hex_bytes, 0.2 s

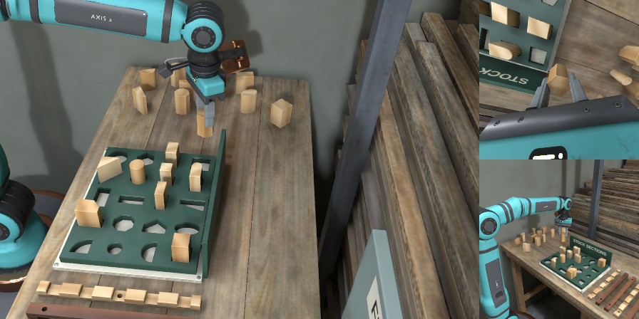R -52 670 899, 0 100 0, -44 0 90, 35. Camera 791, 3 67 75, 100 -4 0

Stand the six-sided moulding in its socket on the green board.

A3283878680580780DFFF
